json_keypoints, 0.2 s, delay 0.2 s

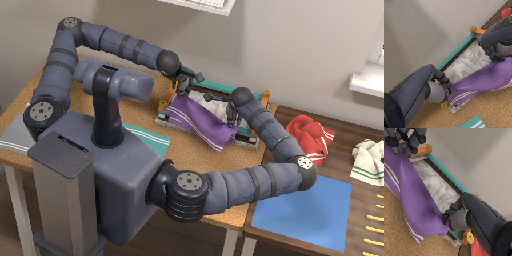R 583 -98 857, 0 0 -100, 90 43 0, 0, tips 16 36 125, 20 49 125, 5 48 125, -12 47 122, -28 87 109. L 536 65 924, 0 0 -100, -100 -7 0, 0, tips 16 -45 122, 19 -59 126, 4 -59 124, -12 -54 122, -28 -55 109. Base. Camera -729 -630 2144, 65 33 -69, 52 -85 8
{"right": {"points": [583.0, -98.5, 976.7, 573.9, -102.5, 856.7, 592.0, -93.9, 856.7], "thumb": [15.8, 36.5, 125.0], "index": [20.4, 48.9, 125.1], "middle": [4.9, 48.5, 125.0], "ring": [-12.2, 46.8, 121.8], "little": [-27.6, 86.7, 109.2]}, "left": {"points": [536.6, 64.5, 1043.8, 526.0, 63.8, 923.8, 546.0, 65.3, 923.7], "thumb": [15.7, -44.8, 121.7], "index": [19.5, -59.3, 125.9], "middle": [4.3, -59.4, 124.0], "ring": [-12.1, -54.1, 121.8], "little": [-27.9, -55.3, 109.4]}, "base": [0.0, 0.0, 0.000]}

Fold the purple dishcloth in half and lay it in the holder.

{"right": {"points": [583.6, -100.3, 985.5, 574.4, -104.3, 865.5, 592.5, -95.7, 865.5], "thumb": [18.4, 67.0, 111.3], "index": [19.2, 31.3, 117.3], "middle": [4.7, 41.0, 121.0], "ring": [-12.2, 46.7, 121.8], "little": [-27.6, 85.0, 109.2]}, "left": {"points": [536.9, 64.6, 1043.8, 526.3, 64.0, 923.8, 546.3, 65.4, 923.7], "thumb": [18.0, -63.3, 112.4], "index": [19.6, -41.0, 118.7], "middle": [4.1, -55.5, 122.4], "ring": [-12.2, -54.6, 121.8], "little": [-27.8, -55.3, 109.4]}}
